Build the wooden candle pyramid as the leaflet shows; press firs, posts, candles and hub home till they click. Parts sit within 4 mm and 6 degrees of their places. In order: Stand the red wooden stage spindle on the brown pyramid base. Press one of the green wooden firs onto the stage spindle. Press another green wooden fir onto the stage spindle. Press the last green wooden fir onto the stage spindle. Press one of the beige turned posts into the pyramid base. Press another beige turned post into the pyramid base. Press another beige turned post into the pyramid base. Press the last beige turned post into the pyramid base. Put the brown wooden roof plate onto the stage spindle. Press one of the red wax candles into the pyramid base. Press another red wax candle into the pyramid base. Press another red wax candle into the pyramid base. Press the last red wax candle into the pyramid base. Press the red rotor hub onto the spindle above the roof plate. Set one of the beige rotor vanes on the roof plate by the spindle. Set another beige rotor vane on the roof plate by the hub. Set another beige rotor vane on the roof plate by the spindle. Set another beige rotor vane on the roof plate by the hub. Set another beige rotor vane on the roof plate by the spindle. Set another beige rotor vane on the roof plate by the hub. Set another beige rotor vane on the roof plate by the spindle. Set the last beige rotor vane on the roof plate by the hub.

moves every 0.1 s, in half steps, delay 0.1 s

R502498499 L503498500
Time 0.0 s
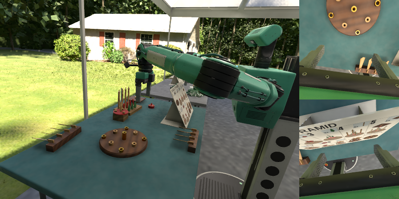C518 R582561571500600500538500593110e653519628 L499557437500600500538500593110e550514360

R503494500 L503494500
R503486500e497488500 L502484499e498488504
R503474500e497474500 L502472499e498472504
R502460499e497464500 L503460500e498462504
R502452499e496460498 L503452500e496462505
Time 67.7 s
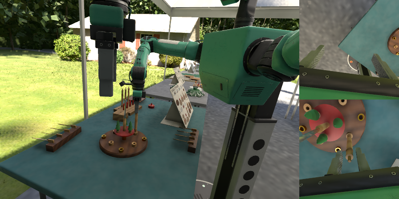C518 R489584463500600500498500600030e499490546 L483519327501600500485500599110e567475287

R497448517500498500500
R490462534
R479472559500496500500
R469478581501492502500
R467484592501490502500e550496567
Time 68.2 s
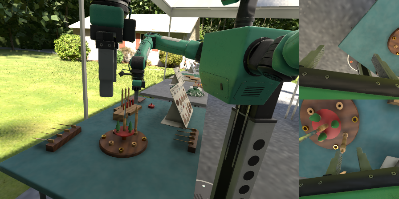C518 R486572470500600500496500600034e505484555 L484519326501600500485500599110e567475287

R468486596500486500500e554500565
R466486598500478500500e556502561
R469492598500470500500e555508557
R472494599501468502500e555508549
R473498600501468502500
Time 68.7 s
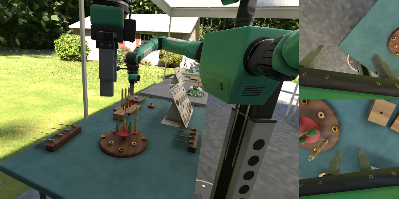C518 R477569496500600499479501598034e520484573 L484519327501600500485500599110e567475287

R473500600500474500500
R472498599500480500500
R472500599503482500500e535510524
R471500597503484500500e532504521
R470500595501488502500e526506516
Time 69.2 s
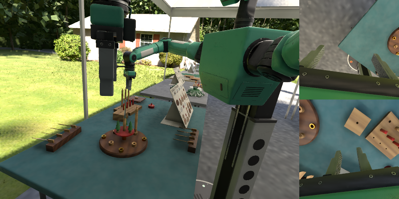C518 R469569523500600499457501590034e534488584 L484519327501600500485500599110e567475287

R470500595500490500500e522512514
R469500598500490500500e517508510
R469502598501490502500e512504506
R468502596501492502500
R470502595501492502500
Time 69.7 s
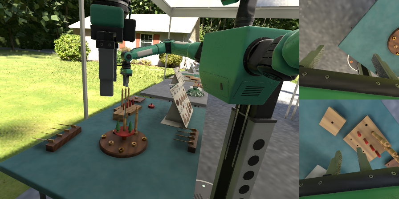C518 R460569550500600499447501585034e542490588 L484519327501600500485500599110e567475287

R472504591501492502500
R473508583501494502500
R481516560502496499500
R488524535
R495530513e483498490
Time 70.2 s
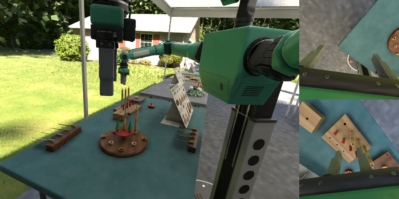C518 R453572573500600499442501581034e541492588 L483519327500600500485500599110e567475287

R500532503501500502500
R503520500
hold
hold
hold
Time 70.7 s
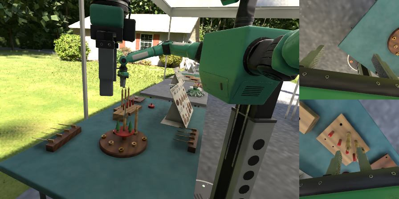C518 R452579575500600499442500581034e539493587 L483519327501600500485500599110e567475287

hold
hold
R502496496
hold
hold
R503498498
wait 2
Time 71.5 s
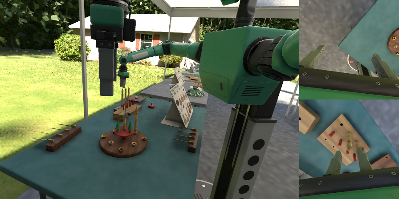C518 R452578574500600499442500581034e539492587 L483519327501600500485500599110e567475287

R502512499
R502526499
R502534496
R502538496
R503536498
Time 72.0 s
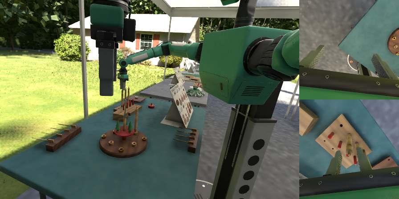C518 R452585574500600500442500581034e537494586 L483519327501600500485500599110e567475287

R502530499
R502524499
R502518499
R503510498
hold
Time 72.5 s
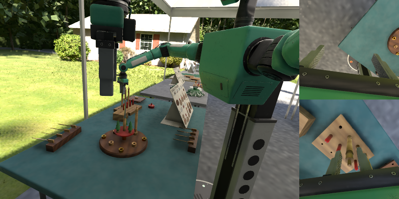C518 R452592574500600500442500581034e535496585 L483519327501600500485500599110e567475287

hold
R503496500500498500465
hold
hold
hold
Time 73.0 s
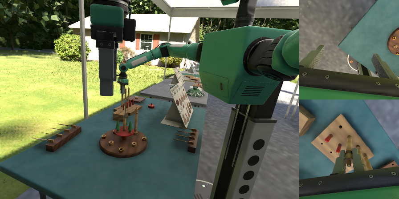C518 R452592574500600500441500581015e535497585 L483519327501600500485500599110e567475287

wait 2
R502480499
R502462499
R502454499
R502450496
R504442485502496499500
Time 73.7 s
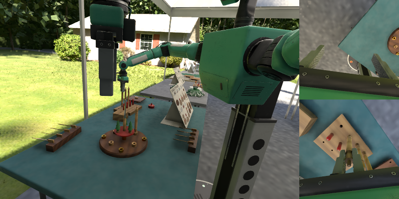C518 R452586574500600500441500581015e537495586 L483519327501600500485500599110e567475287

R505432469502490499500
R506430447500484500500
R511434426500478500500
R516442415500476500500e494478495
R519448410500476500500
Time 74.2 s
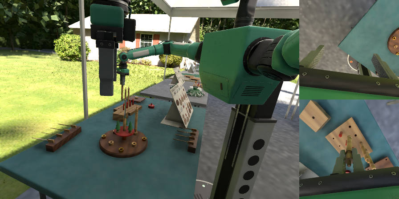C518 R453570563500600500432500573015e540492587 L484519327501600500485500599110e567475287

R520452407500476500500
R520458404500476500500
R522460403500476500500
R526464405499476498500e470478479
R528466404499476498500e469474478
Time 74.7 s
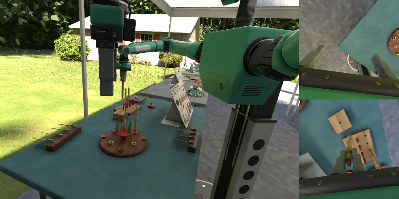C518 R458558537499600500417499556015e536487585 L483519327501600500485500599110e567475287

R526468403500476500500e464478474
R528470401500476500500e462478471
R529472403497476500500e457480464
R529474403497476500500e455482461
R531478402499476498500e453480458
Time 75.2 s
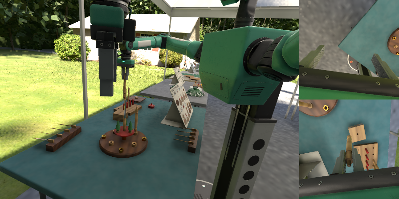C518 R465549511499600500407500536015e527481578 L483519327501600500485500599110e567475287

R532482404500476500500e451478452
R534482402500476500500e451478449
R534484400498476501500e451482444
R534490400497476500500e450480437
R534496402499474498500
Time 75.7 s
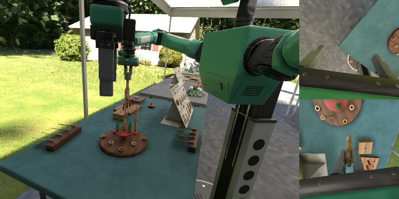C518 R473544484499600500401499514015e515475565 L483519327501600500485500599110e567475287

R535498404500474500500
R536506403498472501500
R536512403497472500500e453496420
R536522406499470498500
R532532411500470500500
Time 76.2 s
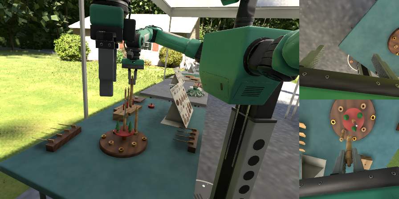C518 R482546457500600499401500488015e502472545 L484519327501600500485500599110e567475287

R531548419498468501500
R528562429497468500500e467530426
R522578448497470500500
R516590464498472501500
R508592484498478501500
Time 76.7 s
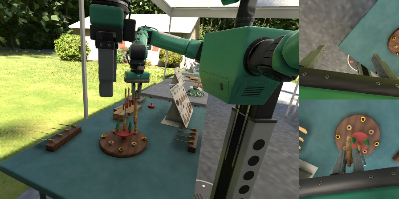C518 R489561436501600500408501460015e492479524 L484519326500600500485500599110e567475287

R503588498498482501500e489552481
R500568503e494538487
R502544503
R502520503500500500500
hold
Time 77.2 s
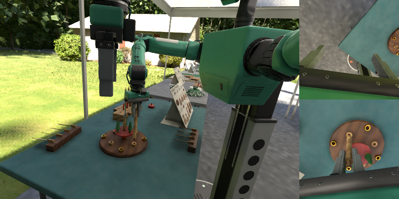C518 R489581433500600499414500448015e489491519 L483519327501600500485500599110e567475287

hold
R501498502
hold
R501498504
hold
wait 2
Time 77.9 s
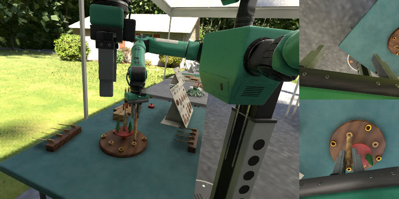C518 R489582434501600499414500448015e489491519 L484519326501600500485500599110e567475287

R501508502
R503514500501500502500
R503514500
R501512502
R501512502
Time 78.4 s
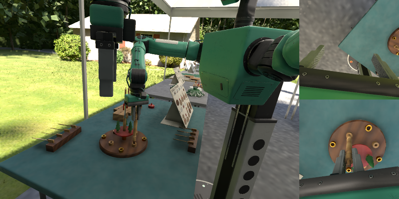C518 R489585433500600500414500448015e489493518 L484519326501600500485500599110e567475287

R503514500
R502516503
R501516502
R501516502
R502518503
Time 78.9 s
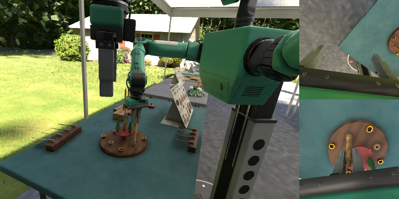C518 R489589433500600500415500448015e489495517 L484519327500600500485500599110e567475287

R502520503
hold
R501512504
R501506504
R502500503
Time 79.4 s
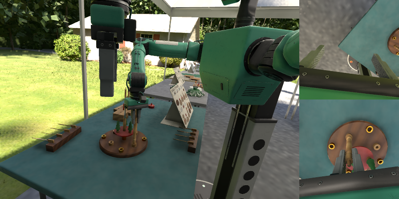C518 R489589433500600500415500448015e489496517 L484519327500600500485500599110e567475287

R502494503
hold
R502492503
hold
hold
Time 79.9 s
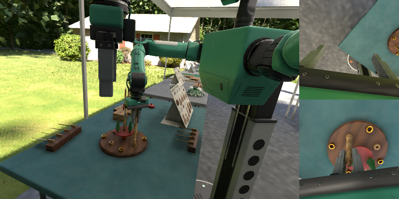C518 R489589433500600500415500448015e489496517 L483519326501600500485500599110e567475287

hold
R502496503
R502498503500500500515
Re499492496
hold
hold
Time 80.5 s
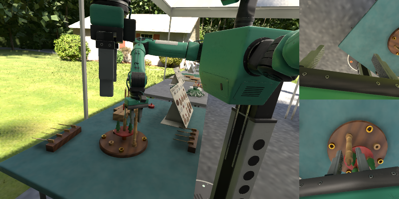C518 R489589434500600500415500448030e489495517 L484519327501600500485500599110e567475287

R501496502
R501478502
R501456502
R502442503
R502438506498500501504
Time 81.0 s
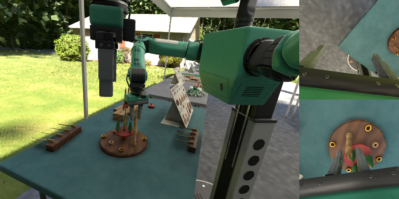C518 R489582433500600500415500448030e489492518 L483519327501600500485500599110e567475287

R502450520500510500500
R503462542500524500500
R501472570500542500500e522476568
R500478593500556500500
R498482604500562500500
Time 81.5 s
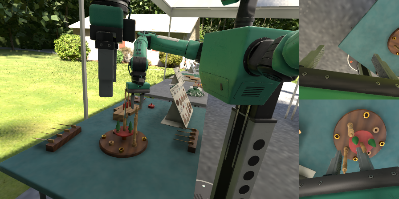C518 R489571444499600499405499469034e492484529 L483519326501600500485500599110e567475287

R497484606502564499500
R494486605502564499500e551492592
R490488603500562500500e557492590
R487488603500564500500
R485488604502564499500
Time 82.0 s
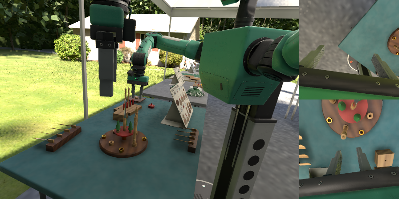C518 R487567473499600499404500529034e506482556 L484519327501600500485500599110e567475287

R481490604502564499500
R478492604503564500500e564508565
R476492601503562500500e561504555
R473492600500562500500e559512549
R472494601500564500500e561512547
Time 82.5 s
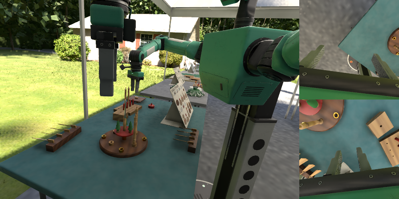C518 R481565501500600500438500578034e524484576 L484519327501600500485500599110e567475287

R470498602501564502500
R470498600503564500500
R470498600502564499500
R469500601500564500500
R470502602501564502500e532508517
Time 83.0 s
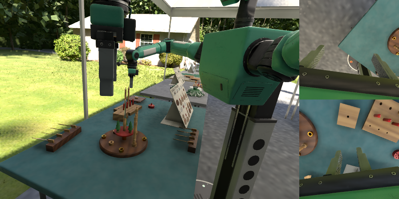C518 R473565528500600500495500600034e539489587 L483519327501600500485500599110e567475287

R472504601501562502500e523502511
R470504600501562502500
R472506599500564500500
R473506600500564500500
R473508600501564502500
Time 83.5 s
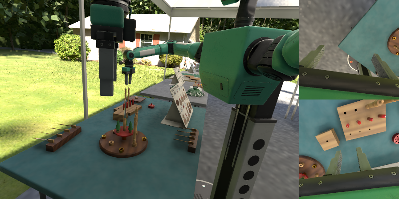C518 R465567556501600500553500585034e547491591 L483519327500600500485500599110e567475287

R475510599503562500500
R478512597503560500500
R479516588501558502500e485498493
R486522566501542502500
R491528543501526502500
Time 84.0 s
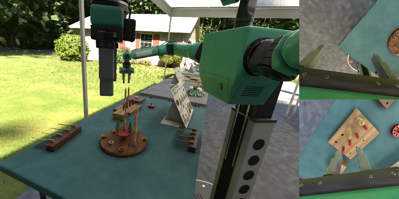C518 R458571582501600500590499544034e547493591 L483519327501600500485500599110e567475287

R497534517500512500500
R500534503500504500500
R502520499
hold
R503498498
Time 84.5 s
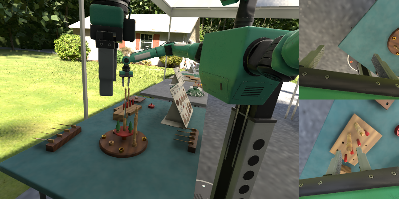C518 R457579586501600500593499536034e544494590 L483519327501600500485500599110e567475287

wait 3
R503498498
R503496498
R503496498
hold
hold
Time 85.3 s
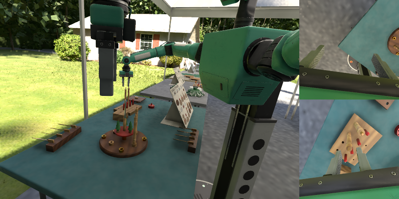C518 R457579586501600500593499536034e545494590 L483519327501600500485500599110e567475287

R502512499
R503526498
R503534498500502503500
R502536499
R502536499
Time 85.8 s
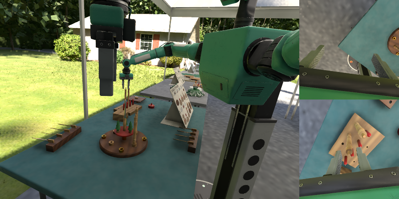C518 R457585586500600500594500535034e544495590 L483519327501600500485500599110e567475287

R503530498
R503522498
R503518500
R502508499
hold
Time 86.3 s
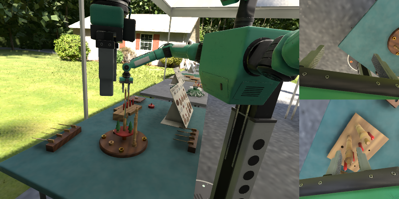C518 R457592586500600500594500535034e541497589 L483519327501600500485500599110e567475287

hold
R503498500500500500466
hold
hold
hold
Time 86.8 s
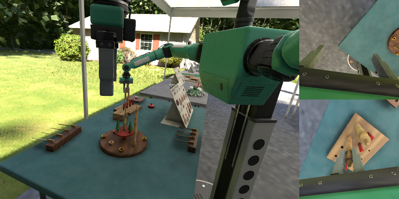C518 R457593586500600500594500535015e541497589 L483519327501600500485500599110e567475287

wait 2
R502478499
R502460499
R502452496
R500454490500498500500
R490462465500494500500
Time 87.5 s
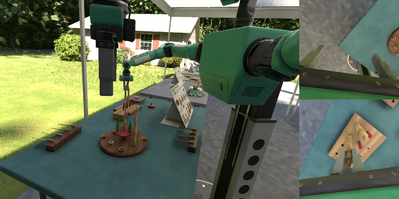C518 R457586586499600500594501535014e544496590 L483519327501600500485500599110e567475287

R480470438500490500500
R476476414502486499500
R474478401500484500500
R475480395500482500500
R476482394500480500500e447486467
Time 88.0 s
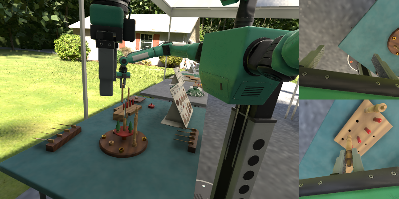C518 R451579568500600500590500544014e538494587 L483519327501600500485500599110e567475287

R477484396500478500500e444486463
R479484395498476501500e446490462
R482484392498476501500e447490459
R485486393500476500500e446490455
R488484393500474500500e446490452
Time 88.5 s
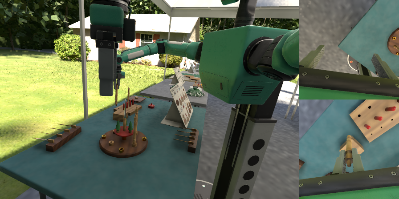C518 R445575539499600500578500562014e525491577 L483519327501600500485500599110e567475287

R489484392500474500500
R492486393498474501500
R495488393498472501500
R498488394500472500500e450492440
R502488393500470500500e449492436
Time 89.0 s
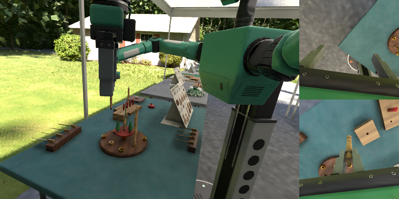C518 R441571510499600500560500580014e512489565 L483519327501600500485500599110e567475287

R505490391498470501500e455492436
R511492391497470500500
R515494394499470498500
R518494394500470500500
R522496396498470501500e465500430
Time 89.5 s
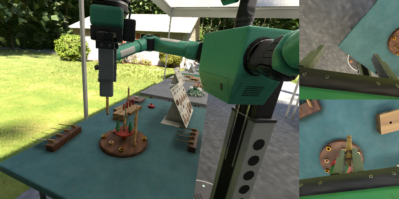C518 R443569480500600500535500593014e500487548 L484519327501600500485500599110e567475287

R526500395498472501500e467496426
R533504398500474500500
R537508400500474500500
R541514402498476501500
R544520407498480501500e480516431
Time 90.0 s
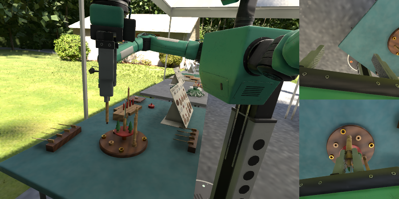C518 R450570451500600500510500600014e492488529 L484519327501600500485500599110e567475287

R544530420498486501500e483514431
R536536440500492500500
R522538469499496498500
R510536490
R504520502
